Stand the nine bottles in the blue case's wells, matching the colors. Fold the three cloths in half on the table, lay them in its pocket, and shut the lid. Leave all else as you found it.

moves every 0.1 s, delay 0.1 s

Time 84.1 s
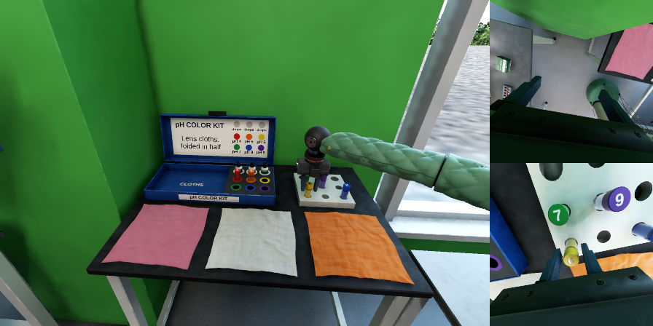C530 R562634433500600500600500492037e642570334 L341560372500600500600500492110e306548258

hold
R501499499501500500497
hold
R501499499500500500497
hold
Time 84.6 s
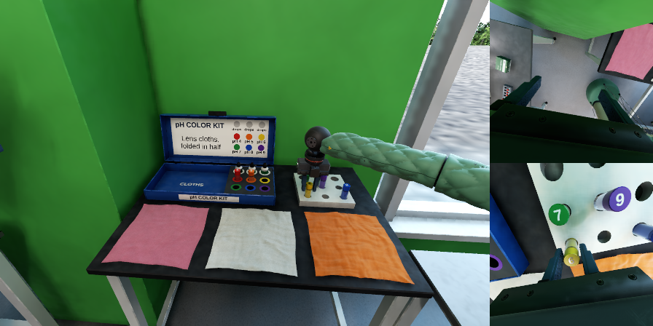C530 R562634433500600500600500492028e642570334 L341560372500600500600500492110e306548258

R501498499500500500497
hold
R501498499500500500497
hold
R501499499500500500497
R501499499500500500497
R500499499500500500497
R500499499500500500497
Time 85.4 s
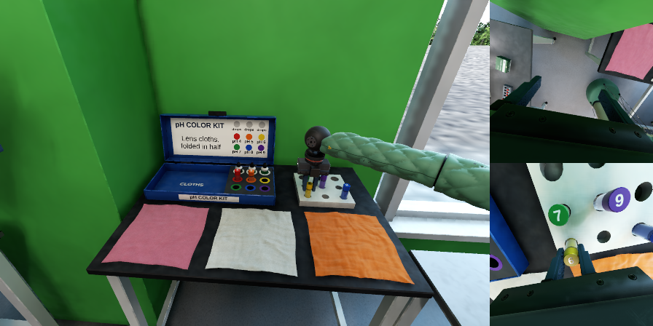C530 R562634433500600500600500492025e642570334 L341560372500600500600500492110e306548258

R501499499500500500497
R501499498500500500497
R501493498500500500497
R501482499500500500497
R500469500501500500497
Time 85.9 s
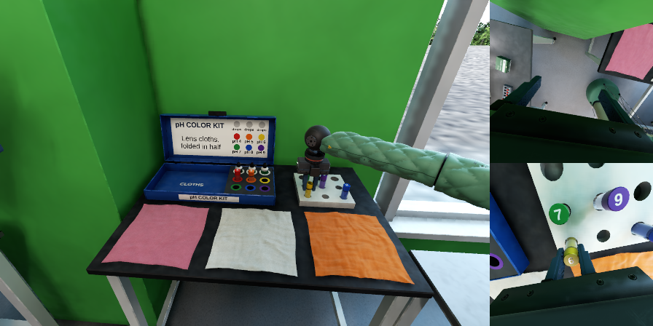C530 R562631433500600500600500492024e642569334 L341560372500600500600500492110e306548258

R500457499501500500497
R492457503500500500497
R479466510500500500497
R466480515499500500497
R459490518500500500497
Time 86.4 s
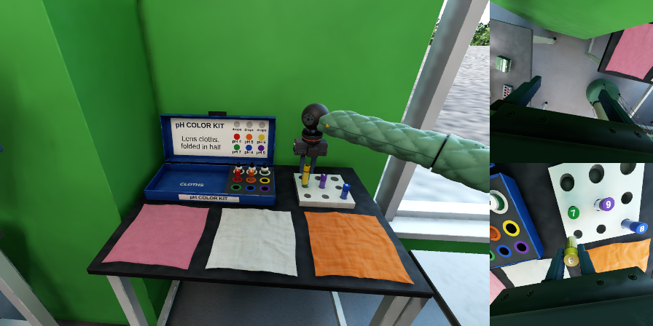C530 R554613437500600500600500492024e635561340 L341560372500600500600500492110e306548258

R457497519500500500497
R458498519500500500497
R459498518501500501497
R459498518501500501497
R462503516501500500497
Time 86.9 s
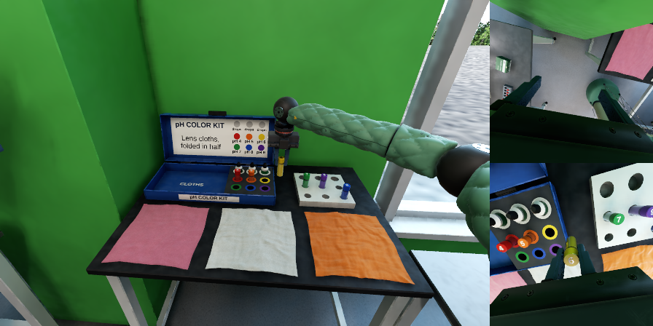C530 R530612448499600500600501492024e614561351 L341560372500600500600500492110e306548258

R470510513501500500497
R483516508500500500497
R494516502500500500497
R500511499501500500497
R501505498501500500497
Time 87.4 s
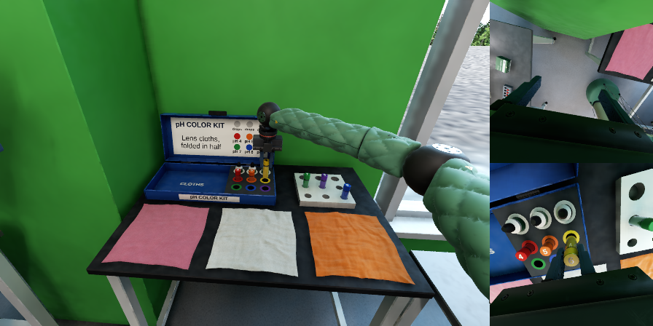C530 R522620452500600500600500492024e604564354 L341560372500600500600500492110e306548258

R501499499500500500497
R500498499500500500497
R500499499500500501497
R501500499500500501497
R502502499500500500497
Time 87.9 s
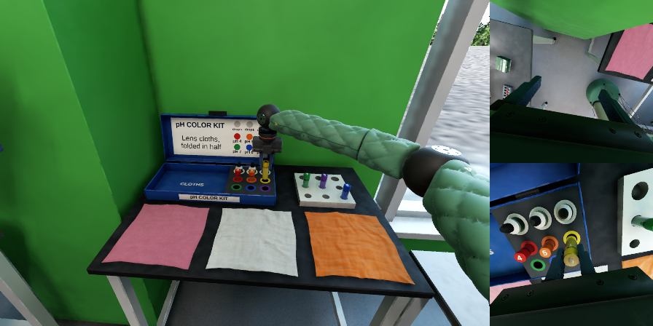C530 R522620452499600500600501492024e604565355 L341560372500600500600500492110e306548258

R501503498500500500497
R500504498
R501504499500500500497
R501504499500500500497
R501504499501500500497
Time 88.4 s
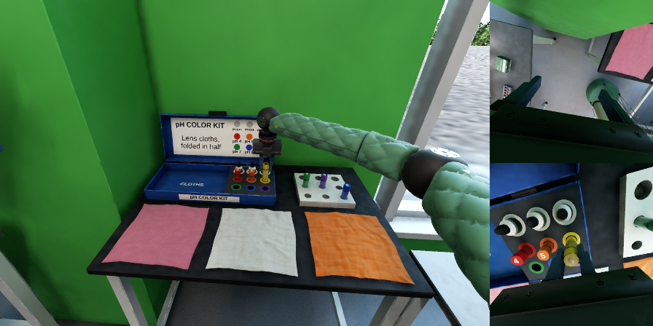C530 R521623452500600500600500492024e604566355 L341560372500600500600500492110e306548258

R500504498501500500497
R501503498500500500497
R501503499500500500497
R501504499500500500497
R500504499500500500497
